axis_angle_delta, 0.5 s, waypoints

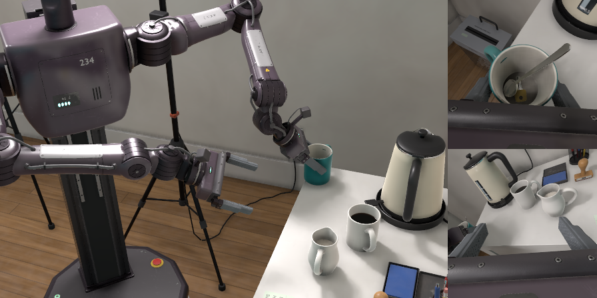R 511 299 993, 36 84 -40, 79 -51 -35, 110. L 339 599 862, 26 66 -71, 93 -36 0, 77. Camera 1519 -176 1873, -76 31 -57, 41 91 -4

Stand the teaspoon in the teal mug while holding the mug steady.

right position: 0.0 0.0 0.0
left position: 0.1 0.1 -0.2; rotation: -0.49 0.87 0.09 0.2; gripper: 9.5
